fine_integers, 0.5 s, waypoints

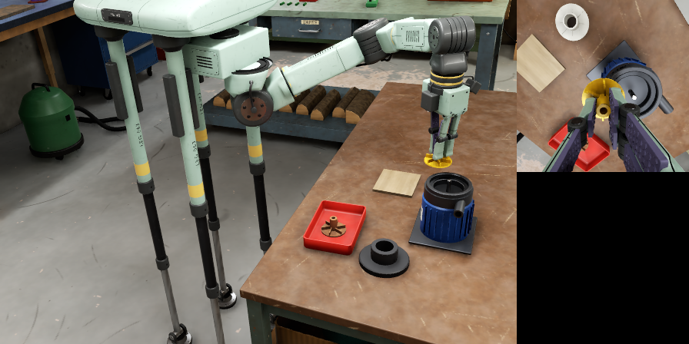R 752 -9 192, -1 0 -100, 87 -49 -1, 14. Base. Camera 1107 -1028 752, -56 66 -50, 79 61 -8
75237,-858,19230,-27037,-15904,142,1443,0,0,0

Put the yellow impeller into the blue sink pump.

79180,-3815,18280,-27058,-15940,-20,41,6,-2,0
